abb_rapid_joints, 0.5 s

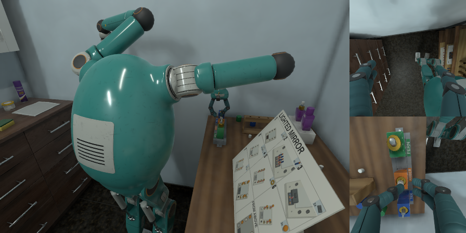R joints 80 88 -73 128 90 -78 -40, 362 -295 114, 0 -2 -100, -16 99 -2, 15, tips 0 -16 144, 12 16 147, -12 17 147. L joints 154 -9 115 132 -126 -82 7, 282 330 318, 0 0 -100, 0 -100 0, 126, tips 0 75 145, 12 -74 147, -12 -74 147. Torso joints 467. Base. Camera -564 -470 559, 81 38 -45, 42 -91 -3
T_ROB_R: MoveAbsJ [80.0,87.7,-73.4,128.0,89.9,-77.6,-40.3], vmax, fine, tool0;
T_ROB_R: g_MoveTo 15.2;
T_ROB_R: Set_thumb [0.0,-15.7,143.8];
T_ROB_R: Set_index [11.5,16.4,146.7];
T_ROB_R: Set_middle [-11.5,16.9,146.6];
T_ROB_L: MoveAbsJ [153.8,-9.4,114.7,131.9,-126.4,-81.9,7.0], vmax, fine, tool0;
T_ROB_L: g_MoveTo 126.1;
T_ROB_L: Set_thumb [0.0,75.1,145.5];
T_ROB_L: Set_index [11.5,-74.1,146.5];
T_ROB_L: Set_middle [-11.5,-74.1,146.5];
Set_torso [466.7];
Set_base [0.0,0.0,0.0];

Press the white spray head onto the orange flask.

T_ROB_R: MoveAbsJ [82.0,91.6,-70.8,128.6,95.4,-79.5,-43.5], vmax, fine, tool0;
T_ROB_R: g_MoveTo 22.9;
T_ROB_R: Set_thumb [0.0,-23.4,148.7];
T_ROB_R: Set_index [11.5,16.0,146.3];
T_ROB_R: Set_middle [-11.5,16.3,146.5];
T_ROB_L: MoveAbsJ [154.2,-9.3,114.3,132.1,-126.7,-81.9,6.8], vmax, fine, tool0;
Set_base [0.0,0.1,0.0];
